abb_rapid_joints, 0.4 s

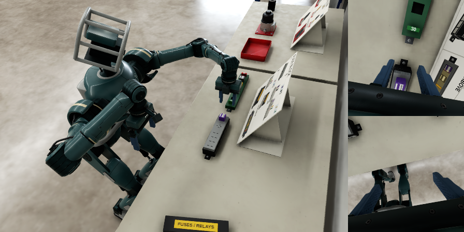R joints 131 55 -90 114 -53 110 -115, 327 -226 244, 0 0 -100, 0 -100 0, 110. L joints 95 42 -80 88 93 -103 -42, 506 219 98, 0 0 -100, 100 1 0, 50. Torso joints 256. Base. Camera 786 -803 1012, -36 63 -69, 90 42 -8
T_ROB_R: MoveAbsJ [131.1,55.2,-90.0,113.6,-53.4,110.0,-114.8], vmax, fine, tool0;
T_ROB_R: g_MoveTo 110.0;
T_ROB_L: MoveAbsJ [94.9,41.5,-79.9,88.0,93.4,-103.4,-42.3], vmax, fine, tool0;
T_ROB_L: g_MoveTo 49.9;
Set_torso [255.9];
Set_base [0.0,0.0,0.0];

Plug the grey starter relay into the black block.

T_ROB_L: MoveAbsJ [93.7,52.5,-78.2,85.8,91.4,-105.0,-55.8], vmax, fine, tool0;
